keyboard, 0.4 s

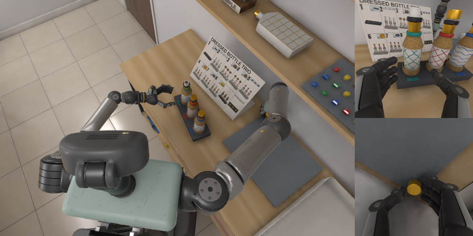R 512 1122 555, 15 98 9, -94 12 31, 29, tips 0 -24 145, 23 21 147, 0 23 147, -23 21 147. L -63 1035 632, 95 26 17, 18 0 -98, 71, tips 0 45 145, 23 -43 146, 0 -43 147, -23 -43 146. Base. Camera 1155, -2 90 43, 100 3 0

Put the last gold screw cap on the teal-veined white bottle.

R> a2 r10 s1 x18 thumb 0 20 -8 index 0 -11 -3 middle 0 -12 -3 ring 0 -11 -3
